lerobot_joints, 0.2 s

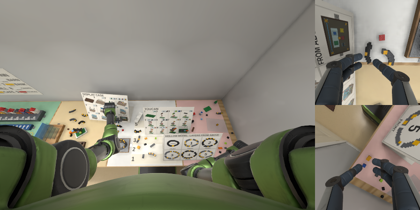R joints 67 -13 105 -38 -79 -106, 142 -540 132, 0 0 -100, 75 66 0, 23, tips 0 -21 146, 12 19 147, -12 19 147. L joints 20 14 64 -17 -110 -26, 452 386 66, 6 3 -100, -99 11 -6, 24, tips 0 21 146, 12 -20 147, -12 -20 147. Torso joints 816. Base. Head 0 59. Camera 100 -1 1006, 51 0 -86, 0 -100 0
{"right_j1.pos": 67.5, "right_j2.pos": -13.1, "right_j3.pos": 104.5, "right_j4.pos": -38.1, "right_j5.pos": -79.2, "right_j6.pos": -105.5, "right_grip.pos": 18, "right_thumb_x.pos": 0.0, "right_thumb_y.pos": -20.6, "right_thumb_z.pos": 145.8, "right_index_x.pos": 11.5, "right_index_y.pos": 19.0, "right_index_z.pos": 146.7, "right_middle_x.pos": -11.5, "right_middle_y.pos": 19.3, "right_middle_z.pos": 146.8, "left_j1.pos": 19.6, "left_j2.pos": 14.0, "left_j3.pos": 63.6, "left_j4.pos": -17.4, "left_j5.pos": -110.0, "left_j6.pos": -26.4, "left_grip.pos": 19, "left_thumb_x.pos": 0.0, "left_thumb_y.pos": 20.8, "left_thumb_z.pos": 145.9, "left_index_x.pos": 11.5, "left_index_y.pos": -19.9, "left_index_z.pos": 146.8, "left_middle_x.pos": -11.5, "left_middle_y.pos": -20.0, "left_middle_z.pos": 146.8, "t1.pos": 816.3, "forward.pos": 0.0, "left.pos": 0.0, "turn_left.pos": 0.0, "pan.pos": 0.0, "tilt.pos": 59.0}

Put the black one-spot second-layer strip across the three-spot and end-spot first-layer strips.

{"right_j1.pos": 67.5, "right_j2.pos": -13.1, "right_j3.pos": 104.5, "right_j4.pos": -38.1, "right_j5.pos": -79.2, "right_j6.pos": -105.5, "right_grip.pos": 18, "right_thumb_x.pos": 0.0, "right_thumb_y.pos": -20.9, "right_thumb_z.pos": 145.8, "right_index_x.pos": 11.5, "right_index_y.pos": 19.4, "right_index_z.pos": 147.0, "right_middle_x.pos": -11.5, "right_middle_y.pos": 19.7, "right_middle_z.pos": 147.3, "left_j1.pos": 19.7, "left_j2.pos": 18.2, "left_j3.pos": 54.6, "left_j4.pos": -16.5, "left_j5.pos": -108.2, "left_j6.pos": -25.7, "left_grip.pos": 19, "left_thumb_x.pos": 0.0, "left_thumb_y.pos": 20.3, "left_thumb_z.pos": 145.9, "left_index_x.pos": 11.5, "left_index_y.pos": -20.0, "left_index_z.pos": 146.8, "left_middle_x.pos": -11.5, "left_middle_y.pos": -19.6, "left_middle_z.pos": 146.7, "t1.pos": 816.3, "forward.pos": 0.0, "left.pos": 0.0, "turn_left.pos": 0.0, "pan.pos": 0.0, "tilt.pos": 59.0}
